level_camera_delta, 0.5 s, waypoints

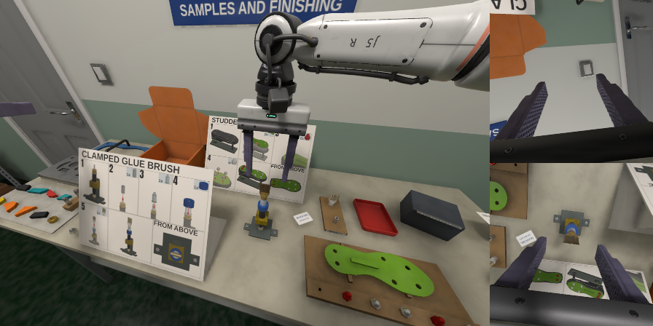R 53 257 306, 0 100 0, -97 0 25, 76. L -515 116 344, -21 25 94, -98 0 -22, 76. Base. Camera 510, 0 60 80, 100 0 0

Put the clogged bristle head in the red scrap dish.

R500572502500499500471 L500500500500500500500
